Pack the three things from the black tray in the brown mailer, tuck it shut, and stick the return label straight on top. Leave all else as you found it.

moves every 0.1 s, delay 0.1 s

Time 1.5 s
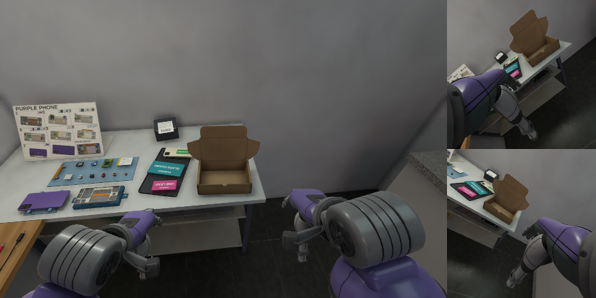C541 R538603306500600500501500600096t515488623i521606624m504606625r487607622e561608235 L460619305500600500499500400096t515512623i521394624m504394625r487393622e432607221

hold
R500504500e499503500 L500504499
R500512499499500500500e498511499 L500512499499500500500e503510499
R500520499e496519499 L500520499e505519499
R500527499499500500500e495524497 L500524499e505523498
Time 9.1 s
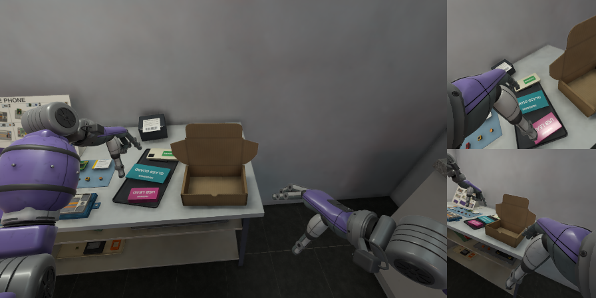C541 R536606312450585514481474595096t515488623i521606624m504606625r487607622e618570231 L434605361525597494491496401072t515512623i515395624m506456575r491460566e427585275

B547475507
B538480506
B527486504
B516492502
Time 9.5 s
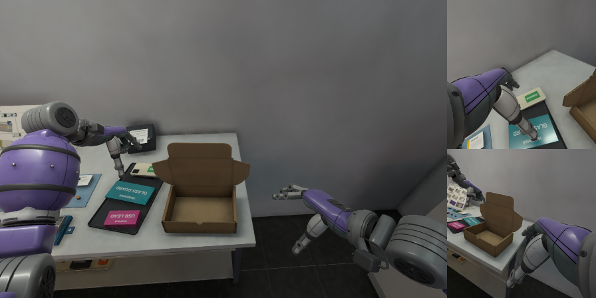C541 R536606312450585513481474595096t515488623i521606624m504606625r487607622e616570227 L434605361525597493491495401072t515512623i515395624m506456575r491460566e425585272

hold
hold
hold
hold
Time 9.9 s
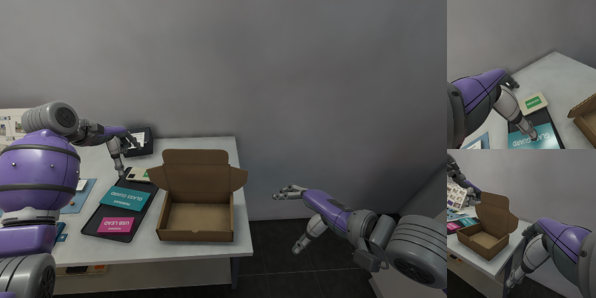C541 R536606312450586514481474595096t515488623i521606624m504606625r487607622e616570227 L434605361525597494490496401072t515512623i515395624m506456575r491460566e426585272

hold
hold
hold
hold
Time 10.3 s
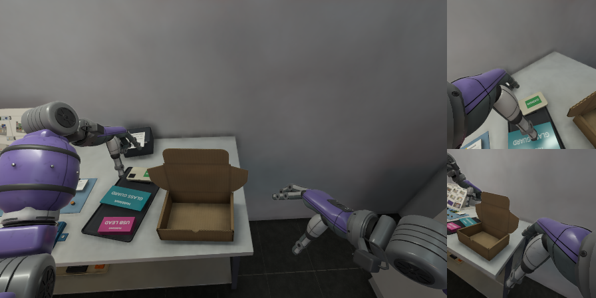C541 R536606312450585514481474595096t515488623i521606624m504606625r487607622e616570227 L434605361525597494491496401072t515512623i515395624m506456575r491460566e426585272

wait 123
L501504503t500496501i500509502
L502508506t500491502i500515502
L504515510t500489501i500515501
L505520514500499500500t500487500i500505500
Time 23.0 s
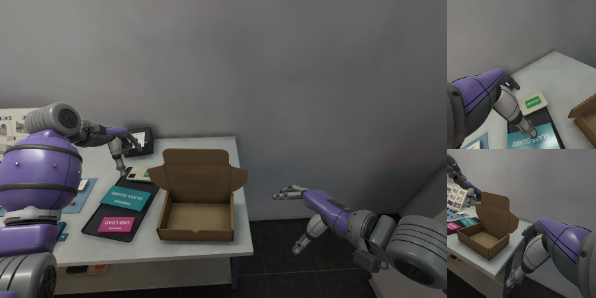C541 R536606312450586514481474595096t515488623i521606624m504606625r487607622e616570227 L434607362525597493490496401063t515508624i515403626m506456575r491460566e426585273

L505523516i500503500
L505521516501499500500t500494501i500509500m500500499r500500499
L505517512t500498500i500501500r499500500
L503511508t500491500i500505500r500500499
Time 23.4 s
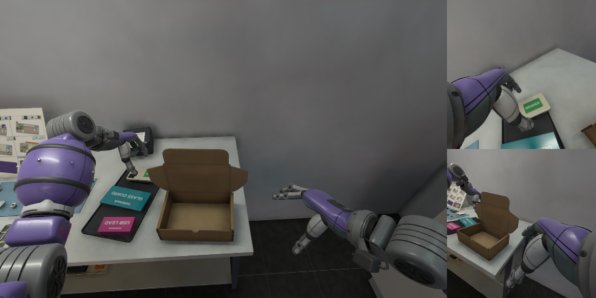C541 R536606312450586514481474595096t515488623i521606624m504606625r487607622e616570227 L437616369526596494491496400044t515495625i515415626m506456574r490460566e430583276

L501505504t500500499i500496500r500499500
Li500498500m500500501
L500500500r500500501
hold
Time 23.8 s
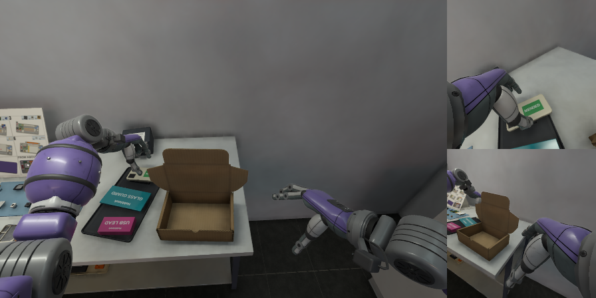C541 R536606312450585514481474595096t515488623i521606624m504606625r487607622e616570227 L437618371525597494492496400044t515493624i515413626m506456574r490459566e431582277

L500501500
L500506500
L500511500
L500516500
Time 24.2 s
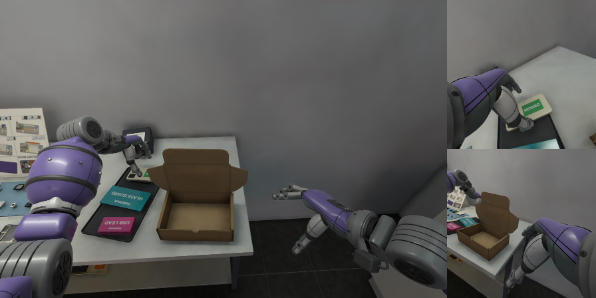C541 R536606312450585514481474595096t515488623i521606624m504606625r487607622e616570227 L437621371525597494492496400045t515494624i515412626m506456575r490460566e431583277

L500520500
L500519500
L500515500
L500511500
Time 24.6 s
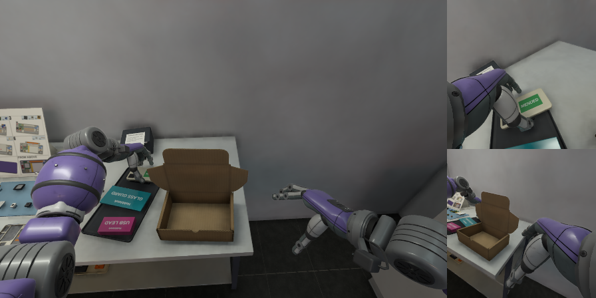C541 R536606312450586514481474595096t515488623i521606624m504606625r487607622e616570227 L437628371526597494492496400045t515494624i515412626m506456575r490460566e432583277

L500508501
hold
hold
hold
